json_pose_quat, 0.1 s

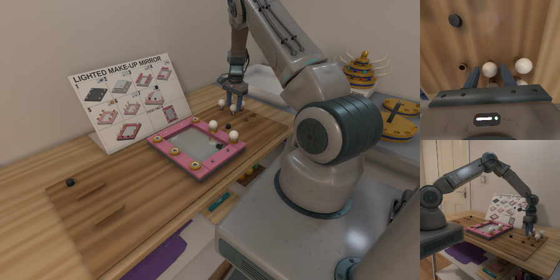R 525 -372 55, 0 0 -100, 99 -11 0, 48. Base. Camera 19 410 534, 52 -62 -59, -77 -64 0
{"arm": {"position": [0.525, -0.372, 0.055], "rotation": [0.002, -0.746, -0.666, -0.001], "gripper": 0.048}, "base": [0.000, 0.000, 0.000]}

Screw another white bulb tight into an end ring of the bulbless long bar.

{"arm": {"position": [0.524, -0.371, 0.050], "rotation": [0.001, -0.746, -0.666, -0.001]}}
